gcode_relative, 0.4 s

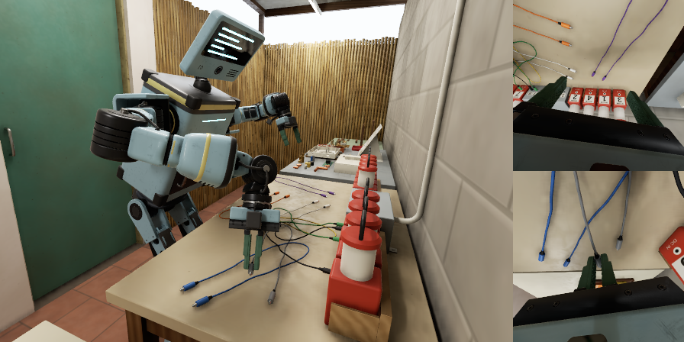R 524 -446 67, 12 -40 -91, 95 30 -1, 11. L 394 330 236, 41 -10 -91, 25 97 1, 110. Base. Camera 728 -930 413, -37 90 -25, 92 39 3

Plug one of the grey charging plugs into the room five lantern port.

T1 G91 G1 X37.4 Y53.9 Z14.4 A0.0 B0.0 C25.5 S0.0
